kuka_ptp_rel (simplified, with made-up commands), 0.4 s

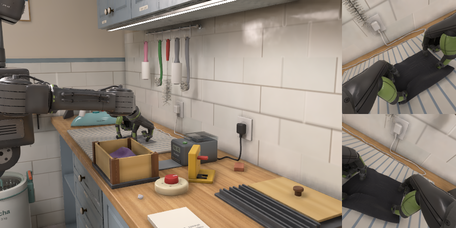R joints 84 4 -96 68 -127 60 -95, 603 91 29, 0 25 -97, 100 -6 -2, 27, tips 14 16 124, 15 72 125, 6 44 75, -10 40 66, -21 39 60. L joints 73 51 -79 90 66 -51 45, 586 219 29, -4 -24 -97, -100 6 2, 29, tips 15 -16 124, 15 -75 125, 7 -43 74, -10 -40 66, -21 -39 60. Torso joints 438. Base. Camera -101 -1233 406, 54 83 -17, 84 -55 -1

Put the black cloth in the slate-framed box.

R: PTP_REL {A1 0.01, A2 0.37, A3 -0.18, A4 1.36, A5 -0.70, A6 0.35, A7 1.14}
R: GRIP(40.1)
R: SET_thumb({thumb_x 0.5, thumb_y -2.2, thumb_z 0.0})
R: SET_index({index_x 0.2, index_y 7.8, index_z -1.0})
L: PTP_REL {A1 -0.32, A2 0.56, A3 0.01, A4 1.10, A5 -0.51, A6 -0.03, A7 0.71}
L: GRIP(43.1)
L: SET_thumb({thumb_x 0.0, thumb_y 5.3, thumb_z -0.1})
L: SET_index({index_x -0.5, index_y -6.7, index_z 0.7})
